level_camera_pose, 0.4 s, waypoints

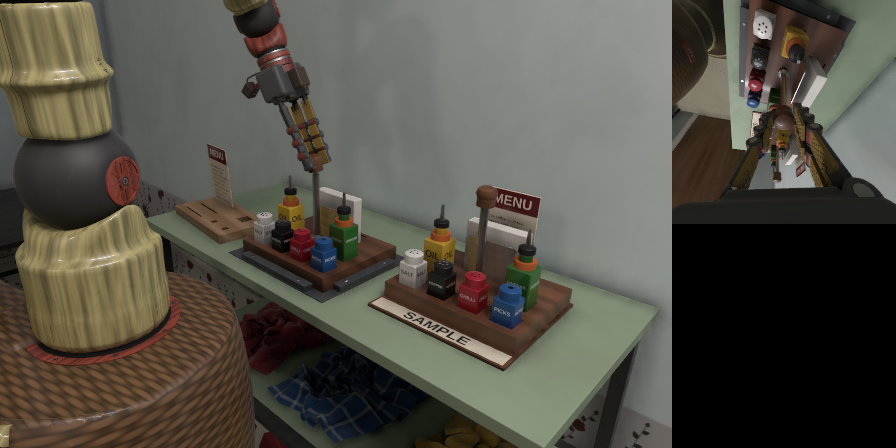R -45 249 969, 36 91 -19, 45 1 89, 30. Base. Camera 460, 0 37 93, 100 -1 0
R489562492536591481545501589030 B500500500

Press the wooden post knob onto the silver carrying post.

R490562492523597488545500589021
